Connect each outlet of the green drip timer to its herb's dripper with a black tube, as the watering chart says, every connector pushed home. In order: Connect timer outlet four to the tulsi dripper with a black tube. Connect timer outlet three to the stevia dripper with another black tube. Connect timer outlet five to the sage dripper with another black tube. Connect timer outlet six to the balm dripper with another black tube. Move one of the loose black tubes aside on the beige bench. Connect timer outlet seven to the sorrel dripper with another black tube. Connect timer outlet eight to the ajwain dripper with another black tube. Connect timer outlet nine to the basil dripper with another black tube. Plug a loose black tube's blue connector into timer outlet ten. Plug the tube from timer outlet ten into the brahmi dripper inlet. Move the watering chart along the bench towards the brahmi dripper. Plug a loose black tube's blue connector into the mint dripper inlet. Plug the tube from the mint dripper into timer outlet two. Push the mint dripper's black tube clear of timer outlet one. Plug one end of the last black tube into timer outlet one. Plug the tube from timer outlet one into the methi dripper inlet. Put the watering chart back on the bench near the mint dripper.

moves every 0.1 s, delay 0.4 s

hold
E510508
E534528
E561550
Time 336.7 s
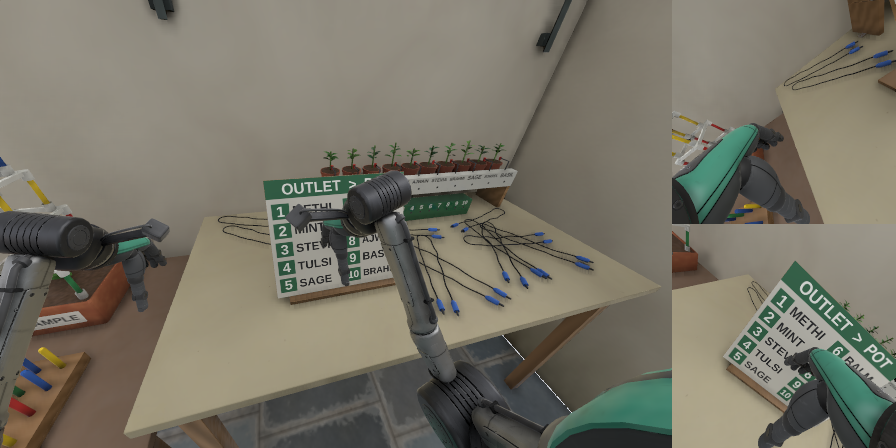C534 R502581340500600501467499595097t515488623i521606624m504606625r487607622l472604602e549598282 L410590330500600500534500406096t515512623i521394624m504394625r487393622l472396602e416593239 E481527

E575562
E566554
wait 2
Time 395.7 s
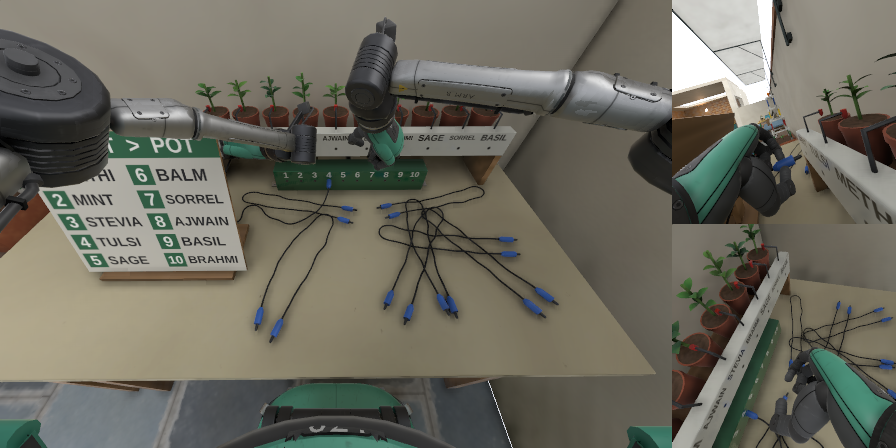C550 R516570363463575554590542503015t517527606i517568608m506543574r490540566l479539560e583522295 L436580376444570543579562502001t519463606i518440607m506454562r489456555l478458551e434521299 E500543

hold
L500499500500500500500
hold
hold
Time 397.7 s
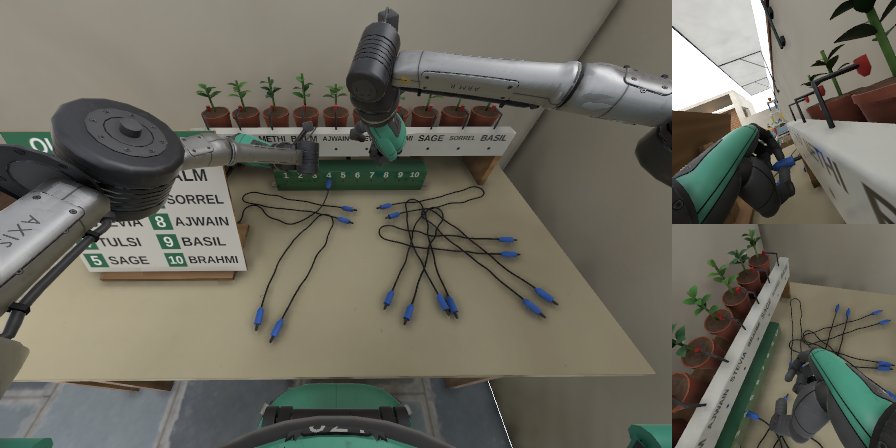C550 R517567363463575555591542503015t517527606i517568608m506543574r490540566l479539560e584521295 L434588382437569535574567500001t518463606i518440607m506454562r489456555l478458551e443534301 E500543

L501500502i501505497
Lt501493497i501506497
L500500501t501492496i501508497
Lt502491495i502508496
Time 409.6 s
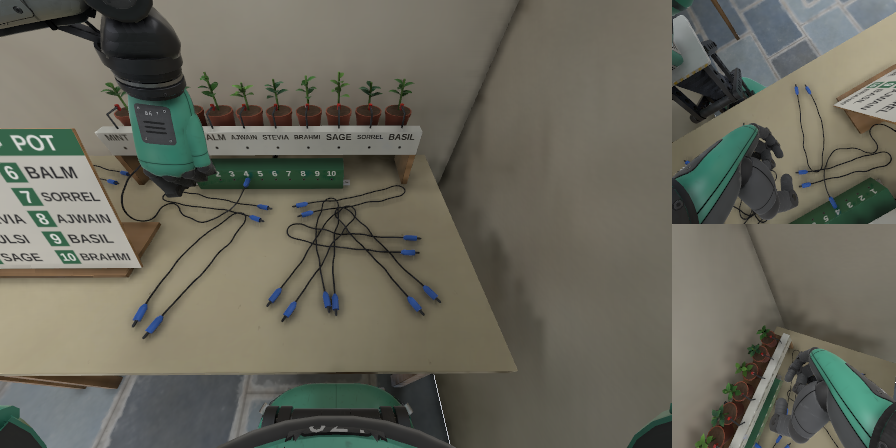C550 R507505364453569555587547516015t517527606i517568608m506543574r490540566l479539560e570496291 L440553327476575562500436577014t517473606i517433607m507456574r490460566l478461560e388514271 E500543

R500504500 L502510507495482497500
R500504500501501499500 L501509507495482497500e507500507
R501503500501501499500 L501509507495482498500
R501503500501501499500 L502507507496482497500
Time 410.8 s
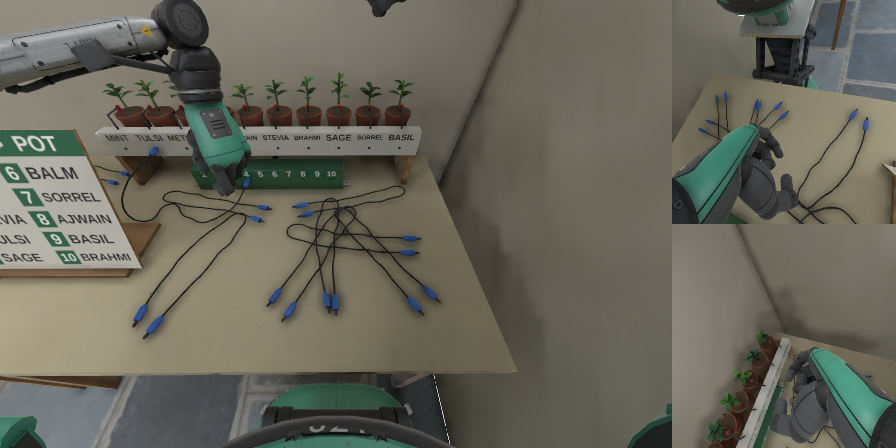C550 R508510365459568561589543513015t517527606i517568608m506543574r490540566l479539560e571497292 L441567334456589512433459562014t517473606i517433607m507456574r490460566l478461560e397518282 E500543

R501504500501501499500 L499507508497481496500
R501504500501502499500 L500507508498481496500
R501503500501502499500 L500508508498482496500
R501503499501501499500 L500508508498482496500
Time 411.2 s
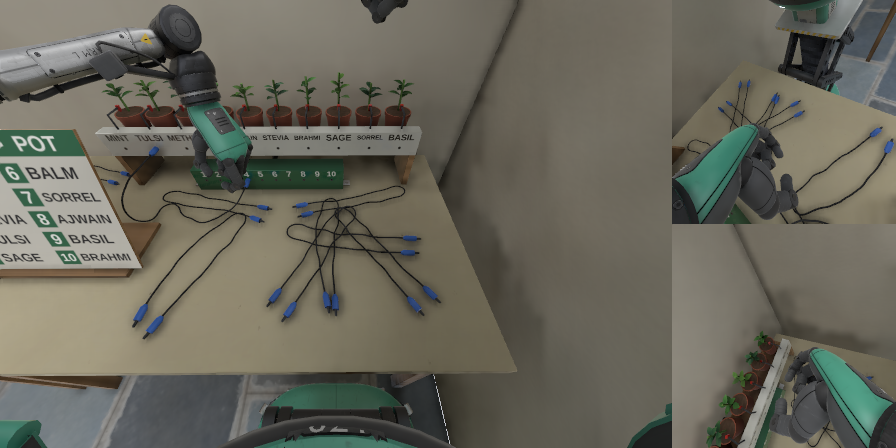C550 R508511366461568562590541512015t517527606i517568608m506543574r490540566l479539560e571498292 L442570337460592496417466544014t517473606i517433607m507456574r490460566l478461560e398521283 E500543

R501504500501501499500 L500508508498482496500
R502504500501501499500 L499508507499482496500
R501503500501501499500 L499508507499481495500
R501503499501501499500 L499509508499481495500
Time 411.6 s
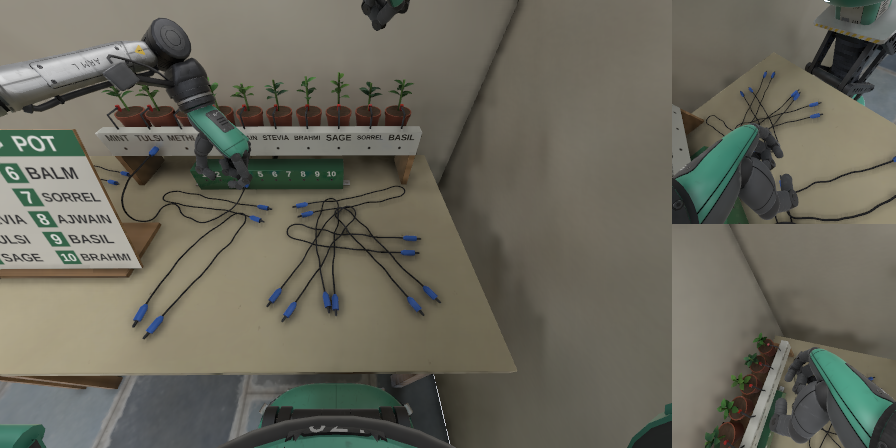C550 R509513366463567564591540511015t517527606i517568608m506543574r490540566l479539560e571498292 L442574339469593482406472521014t517473606i517433607m507456574r490460566l478461560e397523283 E500543

R501504499501501498500 L499509508499482495500
R502504500501501498500 L498510508499482495500
R502504500502501499500 L498511508499481495500
R501504500502501499500 L498511508499481496500
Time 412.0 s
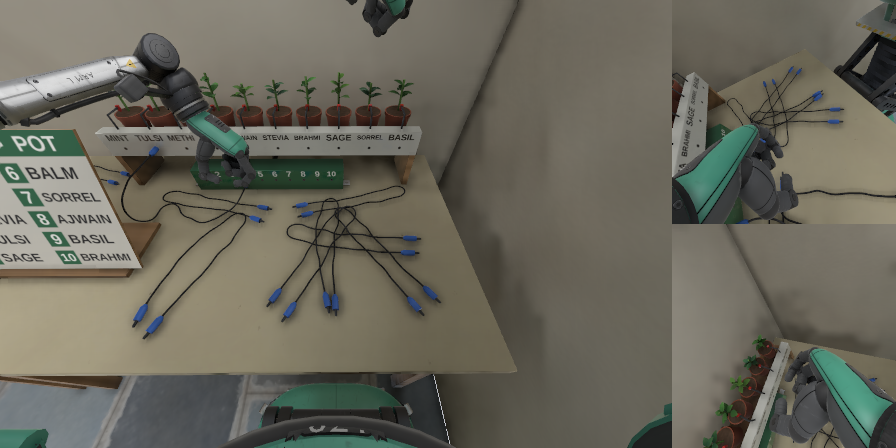C550 R509515366465567566592538510015t517527606i517568608m506543574r490540566l479539560e572499292 L443577342481594473402479495014t517473606i517433607m507456574r490460566l478461560e395526282 E500543

R501504499501501499500 L499511507499482496500
R502504499501501499500 L498512507500482495500e491503491
R502504499501501499500 L497513508500481495500
R502505499501501499500 L497514508500481495500
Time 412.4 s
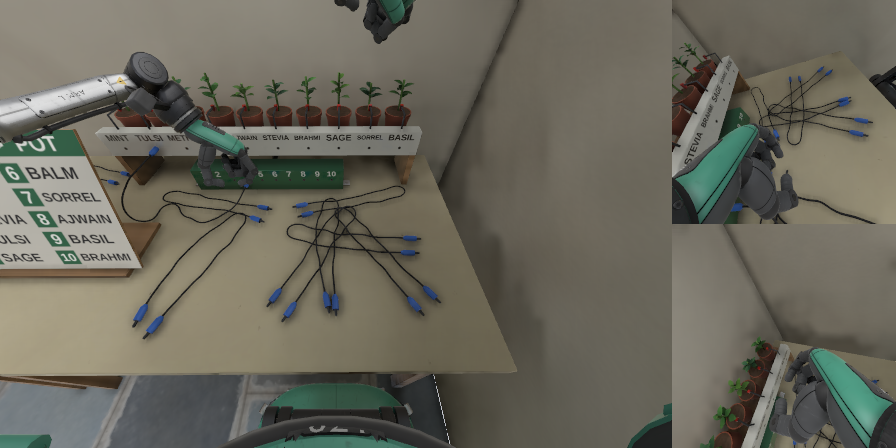C550 R510516366467566568593536510015t517527606i517568608m506543574r490540566l479539560e572499292 L442582346496595468406485469014t517473606i517433607m507456574r490460566l478461560e392529279 E500543

R502504499501501499500 L497515508500481495500
R503505499501501499500 L497517508500482495500
R503505499501501498500 L496518508500482495500
R503506499502501498500 L495521508500481494500
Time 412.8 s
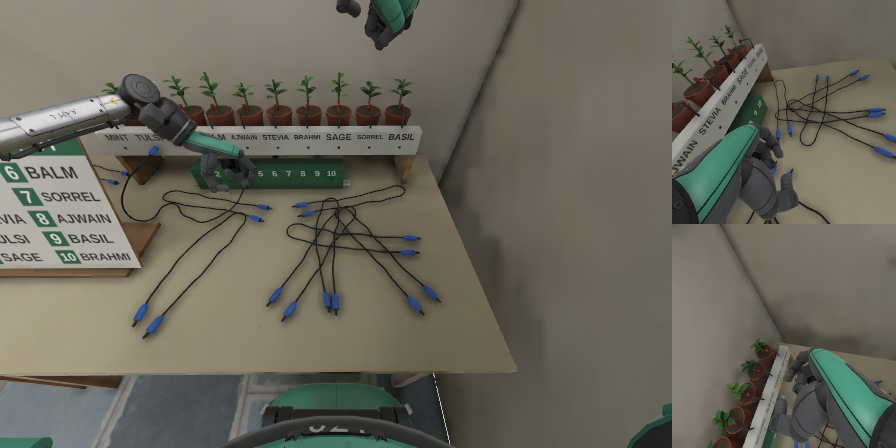C550 R511518366469565569593535509015t517527606i517568608m506543574r490540566l479539560e573500292 L442587349511594467417491445014t517473606i517433607m507456574r490460566l478461560e389531275 E500543

R503506499 L495524508500481494500
R504506499501500499500 L493528508499482494500
R504506499501500499500 L493529508498484494500
R503505498501501499500 L493525507499488496500
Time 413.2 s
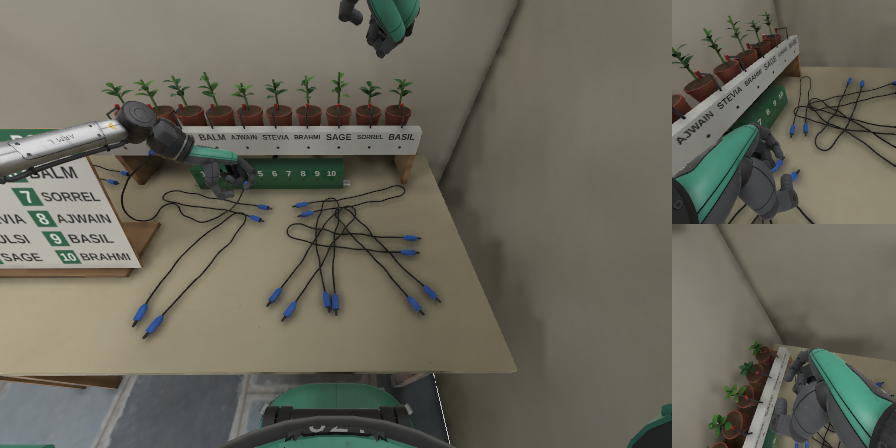C550 R512520365471565571594533508015t517527606i517568608m506543574r490540566l479539560e574500293 L441594353526592472434496425014t517473606i517433607m507456574r490460566l478461560e386534272 E500543

R502504499 L496519505499492497500
L498510502
L499503500500498499500
R501499499
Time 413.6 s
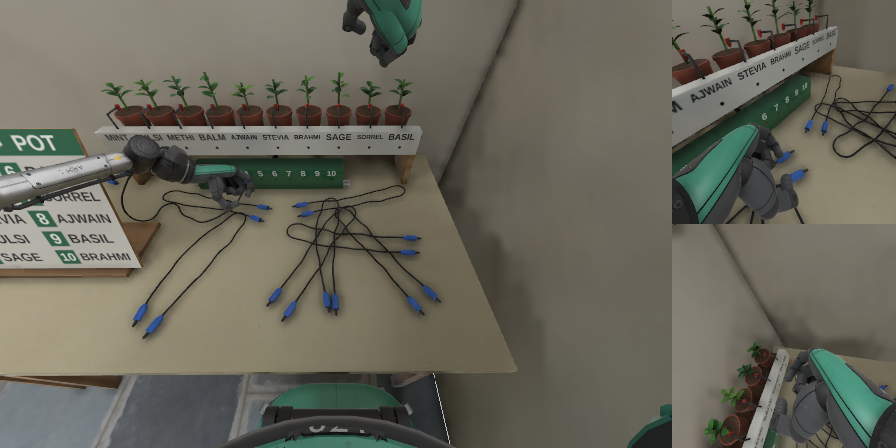C550 R513523365473564572595531509015t517527606i517568608m506543574r490540566l479539560e575501293 L439605357541589479455499411014t517473606i517433607m507456575r490460566l478461560e385538269 E500543

hold
L502500499
R500500500 L505506496
L509512493
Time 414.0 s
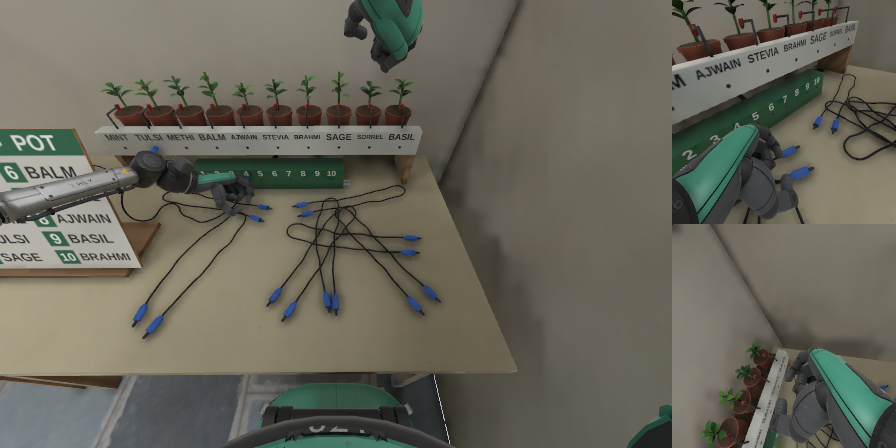C550 R514524365474563573595530508015t517527606i517568608m506543574r490540566l479539560e576502292 L438610358545587481462500407014t517473606i517433607m507456574r490460566l478461560e385541269 E500543

L511515490501500501500
L511514490
L506512493
L501509496
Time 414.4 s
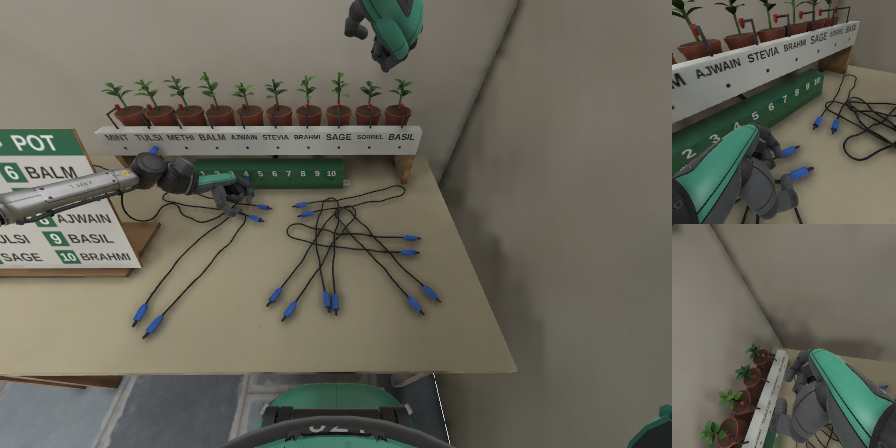C550 R514524365474563573595530508015t517527606i517568608m506543574r490540566l479539560e576502292 L439611358545587482463500407014t517473606i517433607m507456574r490460566l478461560e385541269 E500543

L499506497
L499505497
L499505497
L498504497
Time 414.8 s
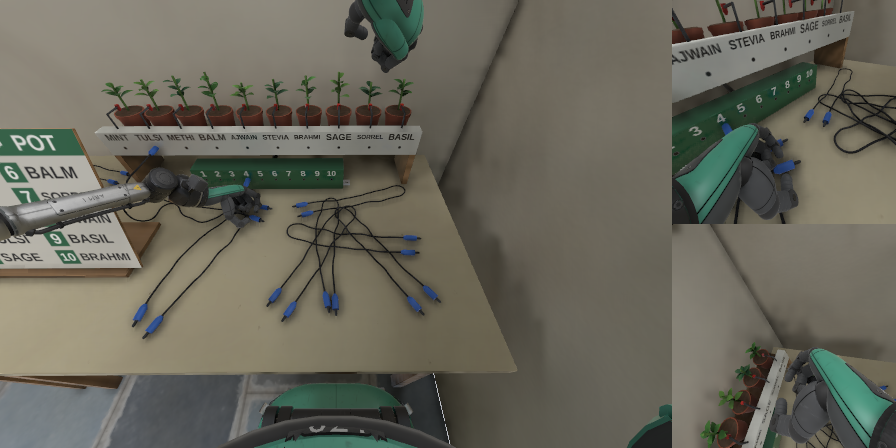C550 R514524365474563573595530508015t517527606i517568608m506543574r490540566l479539560e576502293 L443617354544588482462500407014t517473606i517433607m507456574r490460566l478461560e385542268 E500543

L499503498
L500503499
hold
L500501500
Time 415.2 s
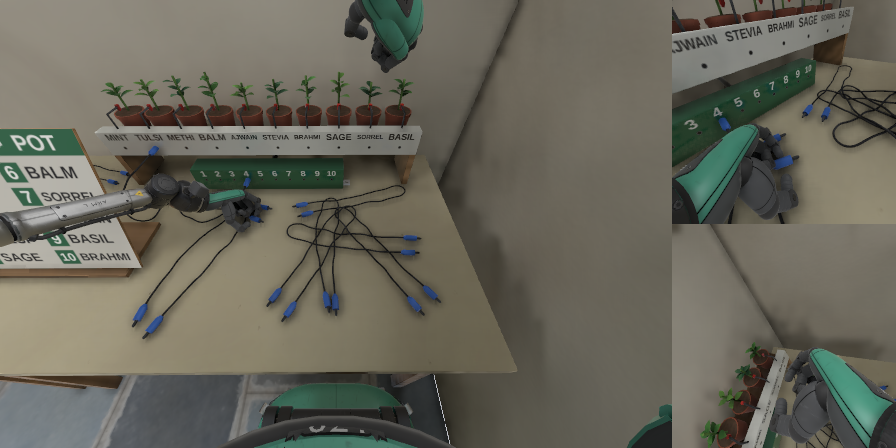C550 R514524365474563573595530508015t517527606i517568608m506543574r490540566l479539560e576502292 L443619353545588482462500407014t517473606i517433607m507456574r490460566l478461560e385543268 E500543

hold
hold
Lm499500500
Ll501500500
